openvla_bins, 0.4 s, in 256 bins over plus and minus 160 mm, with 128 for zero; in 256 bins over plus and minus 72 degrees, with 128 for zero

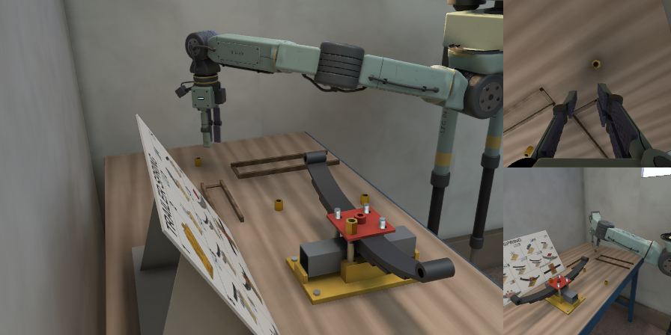R -112 -79 1291, 3 92 38, 28 -38 88, 34. Base. Camera 515, -3 -92 -39

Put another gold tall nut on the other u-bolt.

114 126 155 128 124 127 73 128 128 128
